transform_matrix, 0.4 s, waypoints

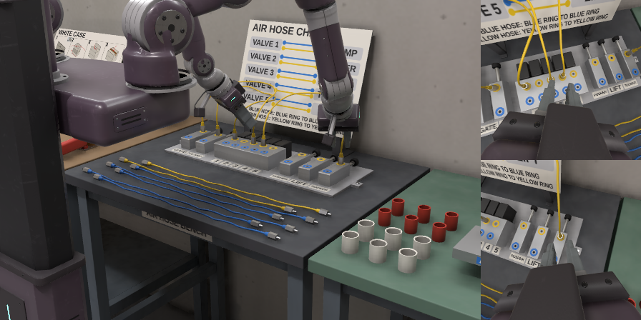R 580 -272 120, 57 25 -79, 44 -90 4, 24. L 562 6 128, 57 -24 -79, -42 -91 -3, 24. Base. Camera -730 -1020 621, 73 59 -34, 63 -78 -2
right matrix: 0.696 0.443 0.565 0.580 0.369 -0.896 0.249 -0.272 0.617 0.035 -0.787 0.120; gripper: 0.024
left matrix: 0.704 -0.423 0.571 0.562 -0.351 -0.906 -0.238 0.006 0.617 -0.032 -0.786 0.128; gripper: 0.024
base: 0.000 0.000 0.000

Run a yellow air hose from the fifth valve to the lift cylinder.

right matrix: 0.753 0.559 0.347 0.530 0.591 -0.807 0.018 -0.290 0.289 0.191 -0.938 0.132
left matrix: 0.719 -0.623 0.307 0.515 -0.635 -0.769 -0.073 0.067 0.282 -0.142 -0.949 0.137
